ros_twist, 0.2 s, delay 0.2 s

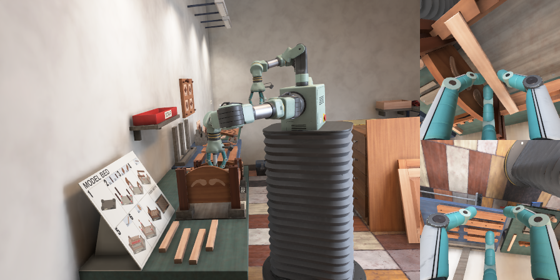R 363 -321 341, 0 0 -100, 0 100 0, 52, tips 0 -34 147, 29 17 147, -30 17 147. L 369 335 99, 2 -5 -100, -35 94 -6, 20, tips 0 22 147, 11 -11 144, -12 -11 144. Base. Camera -304 1671 506, 46 -87 -17, -89 -45 -8

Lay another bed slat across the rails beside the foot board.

right_twist: {linear: {x: 0.000, y: 0.000, z: 0.000}, angular: {x: 0.00, y: 0.00, z: 0.00}}
right_gripper: {position: 0.052}
right_thumb: {thumb_x: 0.000, thumb_y: 0.000, thumb_z: 0.000}
right_index: {index_x: 0.000, index_y: 0.000, index_z: 0.000}
right_middle: {middle_x: 0.000, middle_y: 0.000, middle_z: 0.000}
left_twist: {linear: {x: 0.000, y: 0.000, z: 0.000}, angular: {x: 0.00, y: 0.00, z: 0.00}}
left_gripper: {position: 0.025}
left_thumb: {thumb_x: 0.000, thumb_y: 0.011, thumb_z: 0.005}
left_index: {index_x: 0.020, index_y: -0.007, index_z: 0.001}
left_middle: {middle_x: -0.021, middle_y: -0.006, middle_z: 0.001}
cmd_vel: {linear: {x: 0.000, y: 0.000}, angular: {z: 0.00}}
